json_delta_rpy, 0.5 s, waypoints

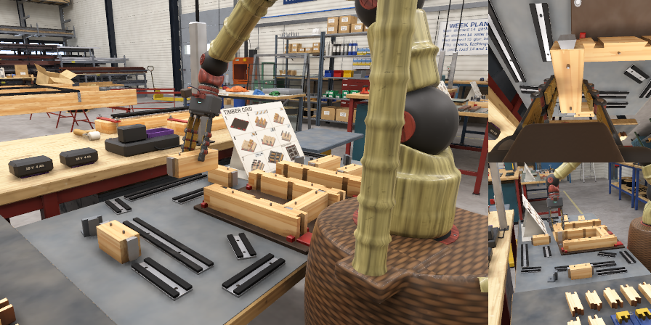R 640 124 177, -7 31 -95, -97 -24 -1, 49. Base. Camera -278 592 436, 78 -56 -27, -58 -82 0

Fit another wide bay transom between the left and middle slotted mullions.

{"arm": {"position": {"x": -43.6, "y": -149.7, "z": -19.4}, "rotation": {"roll": 0.3, "pitch": 0.5, "yaw": -0.6}, "grip": 0.28}, "base": {"forward": 0.1, "left": 0.1, "turn_left": 0.0}}
